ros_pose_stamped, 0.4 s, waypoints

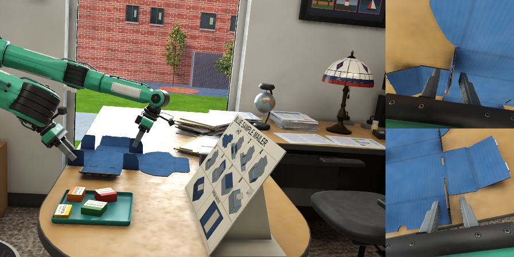R 492 -91 43, 71 -8 -70, -12 -99 -1, 35. L 719 99 45, -39 5 -92, -13 -99 0, 35. Base. Camera 629 -1559 502, 19 96 -22, 98 -17 9
right_pose: {position: {x: 0.4921, y: -0.0906, z: 0.0429}, orientation: {x: 0.921, y: -0.059, z: 0.384, w: 0.017}}
right_gripper: {position: 0.0350}
left_pose: {position: {x: 0.7190, y: 0.0992, z: 0.0450}, orientation: {x: -0.978, y: 0.064, z: 0.200, w: 0.014}}
left_gripper: {position: 0.0350}
base: {forward: 0.0000, left: 0.0000, turn_left: 0.000}

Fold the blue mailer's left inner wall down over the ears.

right_pose: {position: {x: 0.4921, y: -0.0907, z: 0.0402}, orientation: {x: 0.921, y: -0.059, z: 0.384, w: 0.016}}
left_pose: {position: {x: 0.7188, y: 0.0990, z: 0.0430}, orientation: {x: -0.978, y: 0.064, z: 0.199, w: 0.015}}
base: {forward: 0.0000, left: 0.0001, turn_left: 0.000}
